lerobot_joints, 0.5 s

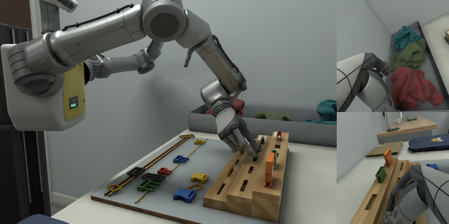R joints 109 34 -123 81 -98 89 16, 703 -247 75, 64 -29 -71, -44 -90 -3, 23, tips 14 22 134, 17 74 135, 7 48 67, -12 46 61. L joints 61 73 -22 124 75 -100 56, 591 326 293, 0 0 -100, -100 0 0, 104, tips 9 10 133, 25 -112 135, 6 -113 135, -11 -113 131. Torso joints 591. Base. Camera 490 -987 329, -3 98 -19, 100 3 0
{"right_j1.pos": 108.7, "right_j2.pos": 34.4, "right_j3.pos": -123.4, "right_j4.pos": 80.8, "right_j5.pos": -98.5, "right_j6.pos": 88.6, "right_j7.pos": 15.6, "right_grip.pos": 22, "right_thumb_x.pos": 13.9, "right_thumb_y.pos": 22.1, "right_thumb_z.pos": 134.2, "right_index_x.pos": 16.6, "right_index_y.pos": 74.1, "right_index_z.pos": 135.3, "right_middle_x.pos": 7.3, "right_middle_y.pos": 48.3, "right_middle_z.pos": 67.5, "right_ring_x.pos": -11.5, "right_ring_y.pos": 45.9, "right_ring_z.pos": 60.5, "left_j1.pos": 60.8, "left_j2.pos": 73.0, "left_j3.pos": -22.4, "left_j4.pos": 123.7, "left_j5.pos": 75.1, "left_j6.pos": -100.4, "left_j7.pos": 55.9, "left_grip.pos": 100, "left_thumb_x.pos": 8.8, "left_thumb_y.pos": 9.9, "left_thumb_z.pos": 133.1, "left_index_x.pos": 24.9, "left_index_y.pos": -112.5, "left_index_z.pos": 134.8, "left_middle_x.pos": 6.5, "left_middle_y.pos": -112.6, "left_middle_z.pos": 135.3, "left_ring_x.pos": -11.4, "left_ring_y.pos": -113.3, "left_ring_z.pos": 131.3, "t1.pos": 591.3, "forward.pos": 0.0, "left.pos": 0.0, "turn_left.pos": 0.0}

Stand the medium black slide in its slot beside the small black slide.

{"right_j1.pos": 107.8, "right_j2.pos": 33.9, "right_j3.pos": -123.5, "right_j4.pos": 80.4, "right_j5.pos": -98.8, "right_j6.pos": 88.2, "right_j7.pos": 16.0, "right_grip.pos": 7, "right_thumb_x.pos": 14.4, "right_thumb_y.pos": 26.1, "right_thumb_z.pos": 133.7, "right_index_x.pos": 17.1, "right_index_y.pos": 71.1, "right_index_z.pos": 135.3, "right_middle_x.pos": 7.3, "right_middle_y.pos": 47.8, "right_middle_z.pos": 67.8, "right_ring_x.pos": -11.6, "right_ring_y.pos": 46.0, "right_ring_z.pos": 60.5, "left_j1.pos": 60.9, "left_j2.pos": 72.9, "left_j3.pos": -22.4, "left_j4.pos": 123.7, "left_j5.pos": 75.1, "left_j6.pos": -100.4, "left_j7.pos": 55.8, "left_grip.pos": 100, "left_thumb_x.pos": 8.8, "left_thumb_y.pos": 9.9, "left_thumb_z.pos": 133.1, "left_index_x.pos": 24.9, "left_index_y.pos": -112.5, "left_index_z.pos": 134.8, "left_middle_x.pos": 6.5, "left_middle_y.pos": -112.6, "left_middle_z.pos": 135.3, "left_ring_x.pos": -11.4, "left_ring_y.pos": -113.3, "left_ring_z.pos": 131.3, "t1.pos": 591.2, "forward.pos": 0.0, "left.pos": 0.0, "turn_left.pos": 0.0}
